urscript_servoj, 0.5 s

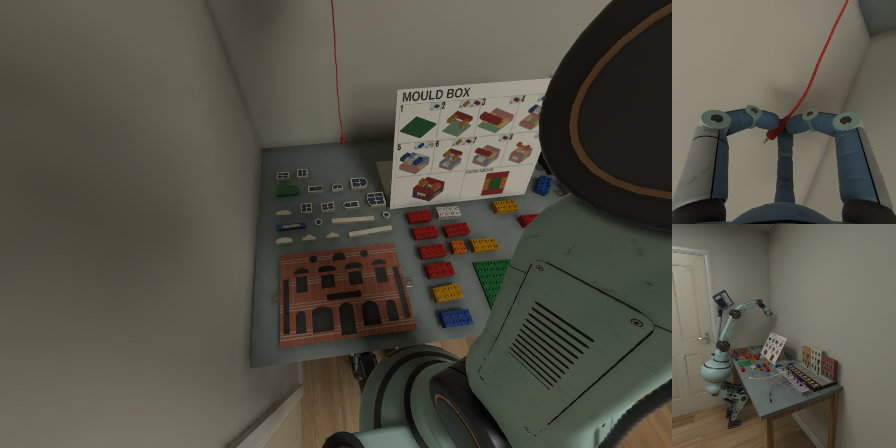R joints -17 8 55 -6 56 -95, 619 156 473, 74 17 -65, -31 95 -10, 8, tips 0 -15 132, 8 6 131, -9 7 131. Torso joints 139. Base. Camera 51 202 552, 49 -6 -87, -12 -99 0
servoj([-0.2979, 0.1422, 0.9605, -0.1026, 0.9777, -1.6506])
rq_move(240)
set_thumb([0.000, -0.015, 0.132])
set_index([0.008, 0.006, 0.131])
set_middle([-0.009, 0.007, 0.131])
set_torso([0.139])
set_base([0.000, 0.000, 0.0000])

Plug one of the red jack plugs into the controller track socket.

rq_move(255)
set_thumb([0.000, -0.011, 0.130])
set_index([0.007, 0.003, 0.129])
set_middle([-0.009, 0.002, 0.129])
set_base([0.000, 0.000, 0.0001])
